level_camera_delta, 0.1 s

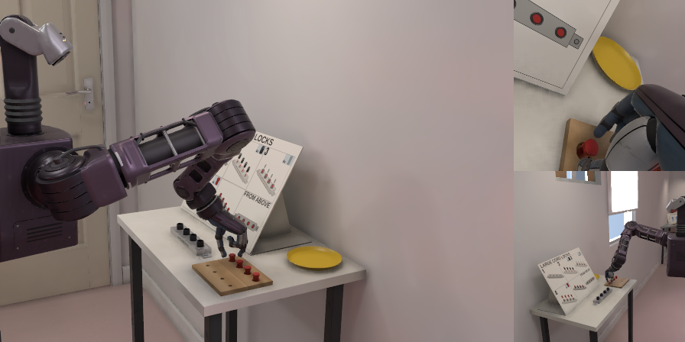R -48 553 1325, 0 100 0, 100 0 8, 14, tips 12 21 104, 13 58 105, 5 37 62, -8 34 55, -18 33 50. Base. Camera 583, 1 25 97, 100 -2 0

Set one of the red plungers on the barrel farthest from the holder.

R500506500500500500499t500500500i500500501m500500500r500500500l500500500 B500500500
